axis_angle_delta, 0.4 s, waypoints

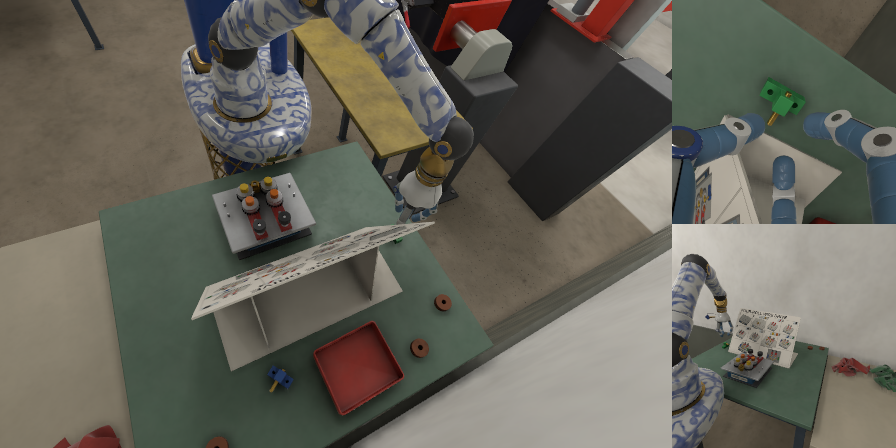R 553 250 100, 1 -2 -100, 100 4 0, 33, tips 0 -25 146, 22 12 147, -21 12 147. Base. Camera 823 -149 725, -42 31 -85, 42 90 12

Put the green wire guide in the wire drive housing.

position: 0.1 0.1 -5.5; rotation: 0.74 -0.31 0.60 0.9; gripper: 3.4; thumb: 0.0 0.1 0.0; index: 0.0 0.0 0.0; middle: 0.0 0.0 0.0
base: 0.0 0.0 0.0
